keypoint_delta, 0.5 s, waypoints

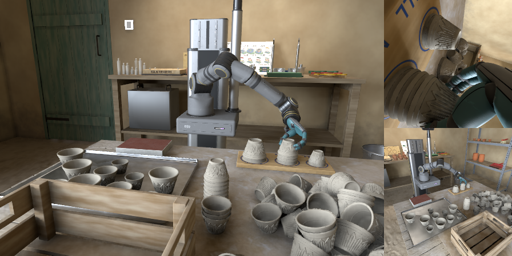R 355 299 914, -64 55 -54, 64 -2 -77, 49, tips 12 6 105, 18 69 105, 3 66 106. Base. Camera 379, 0 25 97, 100 0 0

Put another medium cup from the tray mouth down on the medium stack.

R480454489497523554495521514t501492500i500510500m500513500 B500500500
